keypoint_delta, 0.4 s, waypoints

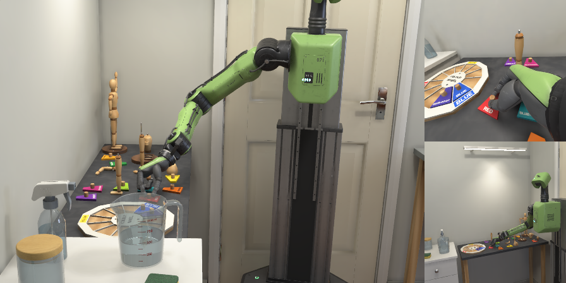R -198 627 1638, 6 73 -68, -100 0 -9, 4, tips 15 32 125, 16 58 126, 7 43 74, -10 40 66. Base. Camera 651, 1 26 97, 100 -2 0

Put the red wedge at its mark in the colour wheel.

R499490501495498498504498499t501513496i502487495m500500497r500500497 B500500500
